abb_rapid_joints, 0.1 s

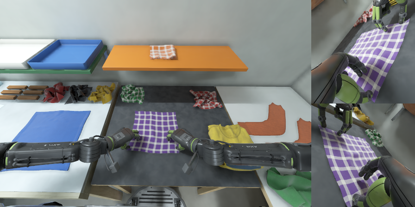R joints 54 55 -102 129 -4 -43 70, 350 -85 22, 19 16 -97, 73 64 25, 40, tips 16 19 124, 24 74 125, 7 74 125, -10 40 66, -21 39 59. L joints 54 62 -102 130 -2 -36 67, 348 123 22, 18 -15 -97, -73 65 -23, 39, tips 14 -20 124, 24 -74 125, 6 -74 125, -10 -40 66, -22 -39 60. Torso joints 463. Base. Camera 99 2 609, 66 1 -75, 2 -100 0
T_ROB_R: MoveAbsJ [54.4,54.9,-102.2,129.2,-3.8,-43.1,70.3], vmax, fine, tool0;
T_ROB_R: g_MoveTo 40.3;
T_ROB_R: Set_thumb [16.0,18.8,124.0];
T_ROB_R: Set_index [24.1,73.9,125.4];
T_ROB_R: Set_middle [6.5,74.3,125.2];
T_ROB_R: Set_ring [-9.9,40.5,65.7];
T_ROB_R: Set_little [-21.2,38.8,59.2];
T_ROB_L: MoveAbsJ [54.2,62.3,-101.5,129.6,-2.0,-36.3,67.3], vmax, fine, tool0;
T_ROB_L: g_MoveTo 39.4;
T_ROB_L: Set_thumb [14.3,-19.8,124.3];
T_ROB_L: Set_index [23.5,-74.4,125.1];
T_ROB_L: Set_middle [6.5,-73.9,125.2];
T_ROB_L: Set_ring [-10.1,-40.4,66.4];
T_ROB_L: Set_little [-21.6,-39.1,60.1];
Set_torso [462.6];
Set_base [0.0,0.0,0.0];

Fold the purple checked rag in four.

T_ROB_R: MoveAbsJ [55.4,55.4,-103.7,128.8,-3.8,-42.5,70.8], vmax, fine, tool0;
T_ROB_R: g_MoveTo 47.3;
T_ROB_R: Set_thumb [13.0,11.5,124.6];
T_ROB_R: Set_middle [6.5,74.5,125.3];
T_ROB_R: Set_ring [-9.9,40.4,65.9];
T_ROB_R: Set_little [-21.0,38.8,59.2];
T_ROB_L: MoveAbsJ [53.5,61.4,-101.3,129.5,-2.7,-37.2,67.8], vmax, fine, tool0;
T_ROB_L: g_MoveTo 42.1;
T_ROB_L: Set_thumb [15.6,-17.0,124.5];
T_ROB_L: Set_index [24.3,-74.5,125.1];
T_ROB_L: Set_middle [6.5,-74.3,125.9];
T_ROB_L: Set_ring [-10.1,-40.4,66.6];
T_ROB_L: Set_little [-20.7,-39.4,59.8];
Set_torso [463.4];
